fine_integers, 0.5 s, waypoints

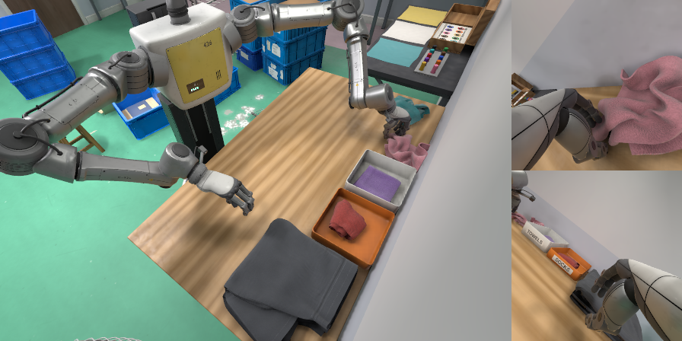R 579 -197 926, 36 16 -92, 84 37 39, 39, tips 14 23 134, 25 79 136, 7 79 136, -11 79 132. L 682 506 818, 1 3 -100, -48 -88 -3, 36, tips 14 -24 135, 24 -76 135, 6 -77 135, -12 -78 132. Base. Camera 955 -396 1601, -51 36 -78, 64 76 -7
57889,-19652,92600,15698,24151,4957,3942,1401,2295,13430,2522,7855,13559,677,7861,13560,-1130,7948,13152,68227,50595,81814,-30143,7651,-86,3615,1420,-2424,13454,2430,-7634,13544,633,-7684,13523,-1159,-7764,13164,0,0,0

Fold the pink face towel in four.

57908,-19631,92597,15702,24152,4970,3963,1456,2333,13438,2519,7859,13557,674,7865,13556,-1127,7952,13149,68202,50646,81730,-30152,7646,-78,2762,1477,-3057,13374,2498,-7307,13540,634,-7414,13518,-1157,-7110,13167,-2,2,0
